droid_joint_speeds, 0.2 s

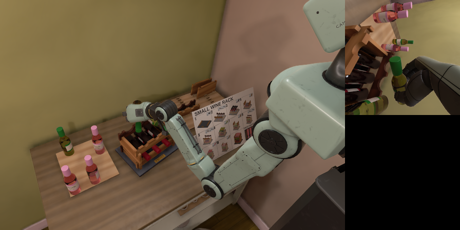R joints -22 10 120 3 -73 -70, 632 207 234, 73 -26 -63, 28 96 -7, 39, tips 20 28 149, 31 86 150, 8 85 149, -13 52 68. Torso joints 753. Base. Camera -141 429 1012, 63 -34 -70, -42 -91 6

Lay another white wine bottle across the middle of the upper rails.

[0.07, -0.07, 0.16, 0.23, -0.28, -0.76, 0.79, 0.000, 0.000, 0.000, 0.000, 0.000, 0.000, 0.000, 0.000, 0.000, 0.000, 0.000, 0.000, 0.000, 0.000, 0.000, 0.00]
